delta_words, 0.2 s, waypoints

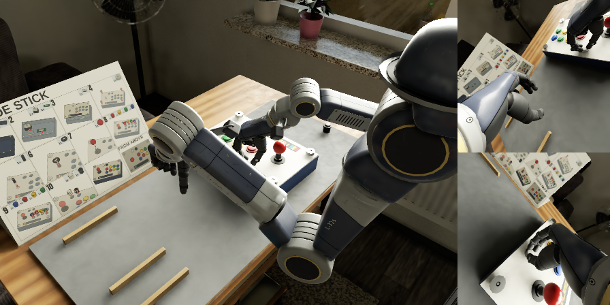R 65 634 772, -1 100 0, -92 -1 40, 8, tips 15 35 124, 24 57 125, 6 60 124, -10 40 65, -21 39 59. L -94 554 610, 1 100 0, 30 0 -95, 45, tips 15 -16 124, 24 -77 125, 6 -77 125, -10 -40 65, -22 -39 59. Base. Camera 715, 1 62 78, 100 -2 0

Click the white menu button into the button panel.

R down 7 near 1 tipaway 0 close 8t500505499i499497500m500497500r500500498l500501498 L down 1 near 1 tipaway 0 close 1t500500500i500500500r500500500l500500500 B500500499
